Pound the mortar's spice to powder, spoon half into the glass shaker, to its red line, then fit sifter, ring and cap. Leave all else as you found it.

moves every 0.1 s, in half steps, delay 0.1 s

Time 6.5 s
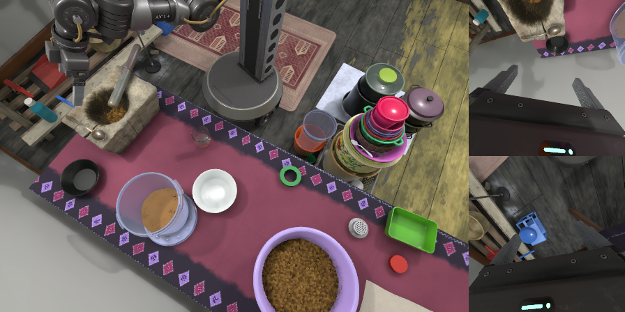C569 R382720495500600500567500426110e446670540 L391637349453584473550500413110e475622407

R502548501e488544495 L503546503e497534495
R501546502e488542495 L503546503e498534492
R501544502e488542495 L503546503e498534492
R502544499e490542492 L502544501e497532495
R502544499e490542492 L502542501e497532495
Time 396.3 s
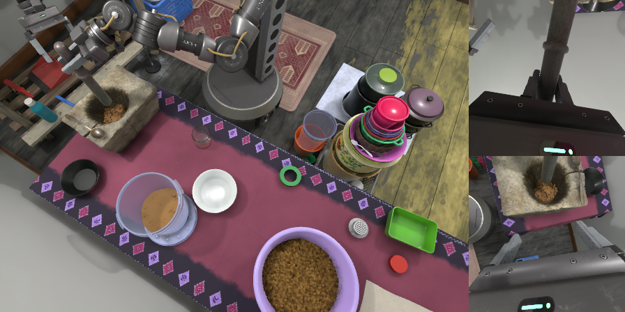C569 R355667405527585455449473418110e404627478 L377641369419535454550500413029e496650392

hold
hold
L517500564
L527526609
L519632578e530536511
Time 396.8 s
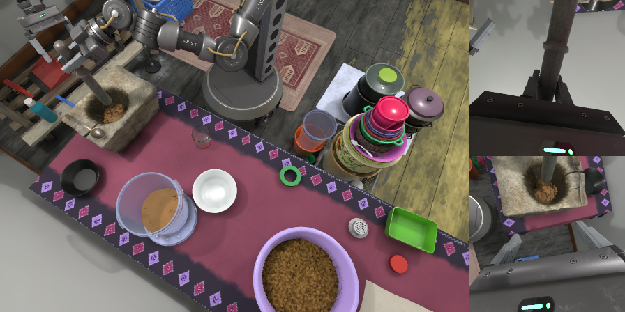C569 R355667405527585455449473418110e404627478 L378640371419534453550500413029e496651392

L502702493e536540511
L494576456e509504495
L492360471e461456486
L489300499e447446489
L500408508
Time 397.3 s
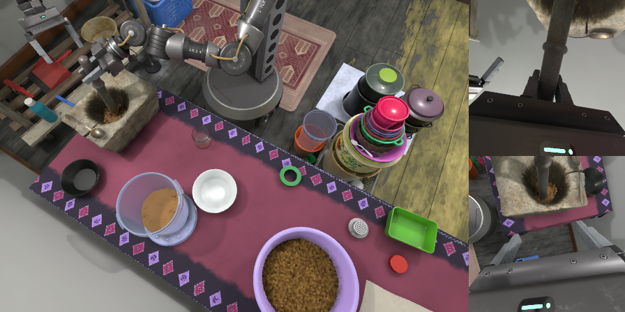C569 R355668404527585455449473418110e404627478 L378654375418535454550500413029e499653392

L499614496
L501724467
L529630467e540532502
L554414494e527484468
L573308526e515470465
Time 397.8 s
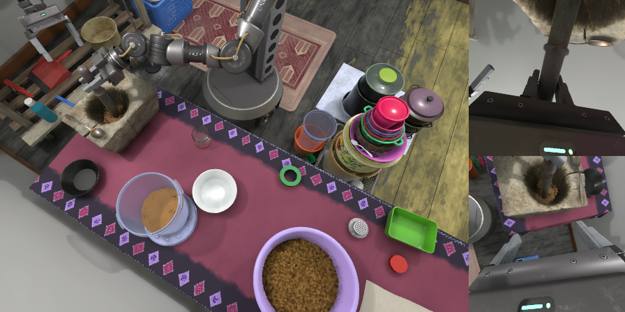C569 R355667405527585455449473418110e404627478 L378667371418533453550500413029e502656393

L576340527
L562454523
L511602503
L464692483
L454648481
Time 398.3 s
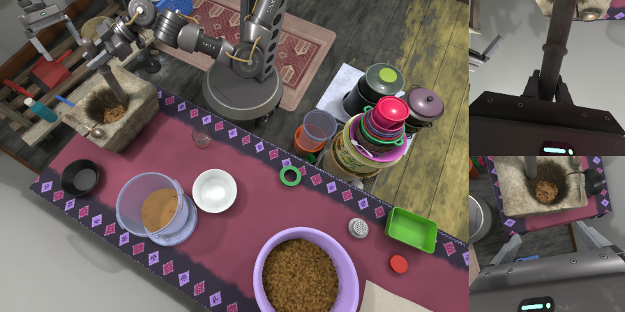C569 R355666406527585455449472418110e404627478 L391647375418534454549501413029e509655388

L471434500e454472500
L491292513e436440484
L500312515e445450490
L497470511e478488504
L475656498e507528519
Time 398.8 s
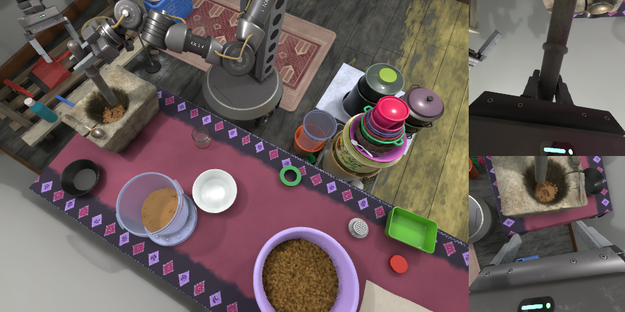C569 R355666406527585455449473418110e404627478 L383640374418535454550500413029e500651389

L473722483e510542530
L505574465e512508499
L542352456e507454457
L561300449e509448450
L561364449e513466465
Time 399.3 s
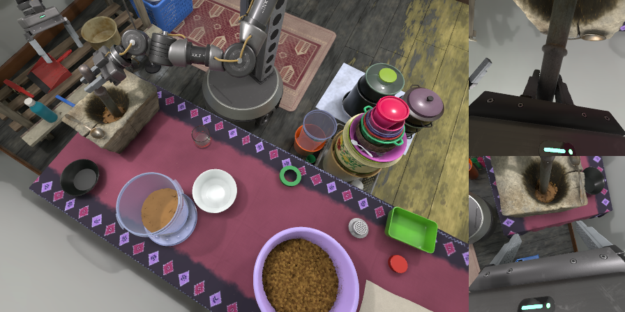C569 R354667405527585455449473418110e404627478 L381658368419535454549500413029e504653389

L531528475e526512495
L486658510e516546529
L463694541e489556553
L475510540e466502519
L498316523e448446485
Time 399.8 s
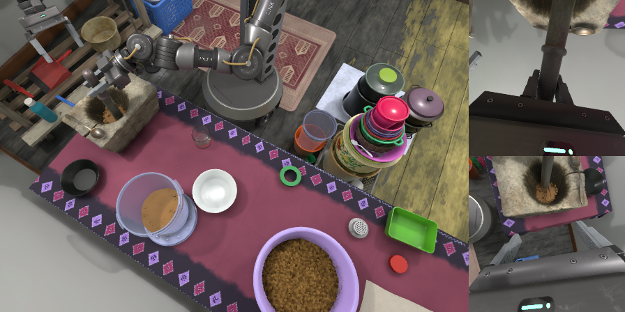C569 R355667405527585455449473418110e404627478 L384666365418534455549503413030e508657390

L509298512e453440478
L510422516
L492612525
L474720526
L474618495e488518524
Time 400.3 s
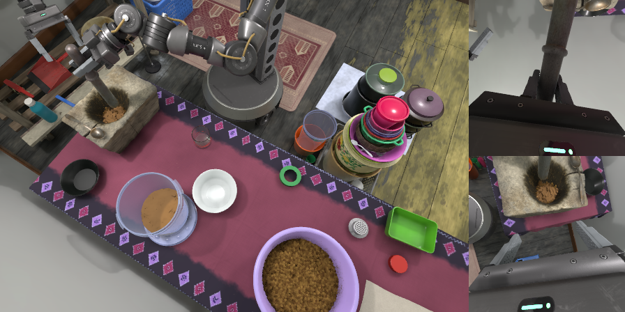C569 R355666406527585455449473418110e404627478 L383648370418534454549501413029e503652388

L474378451e451438480
L480286425e440402460
L484350432e450424476
L499554480e494508510
L509702533e524576543
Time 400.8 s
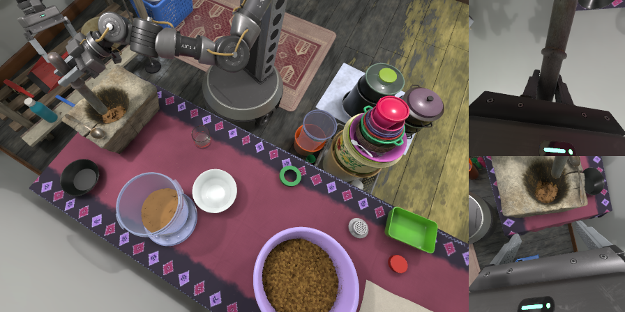C569 R355666406527585455449473418110e404627478 L376642359419535454549500413029e496644387

L521634556e525562531
L522398542e492484492
L522280511e472436466
L520348511
L518564522
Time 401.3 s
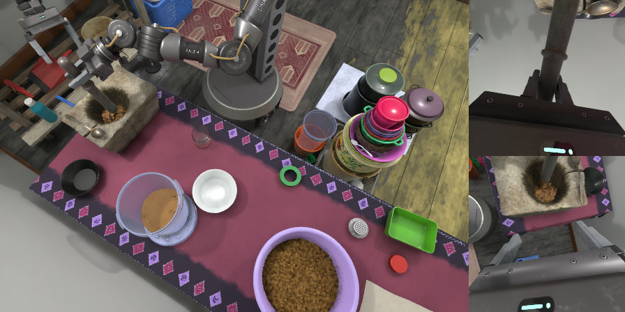C569 R355667405527585455449473418110e404627478 L378644364418534454549501413029e498648388

L508718531
L484648527
L447402510e425448508
L424284495e388392493
L428350503e403412509
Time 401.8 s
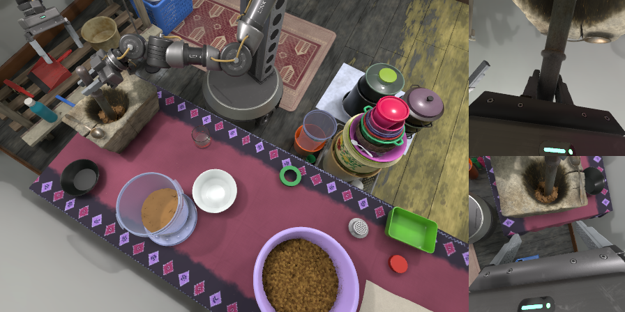C569 R355667405527585455449473418110e404627478 L375660368419535453550500413029e498653392

L479560508e477504523
L535708507e545578527
L565640503e561566502
L550406501e517484473
L521280503e479440466
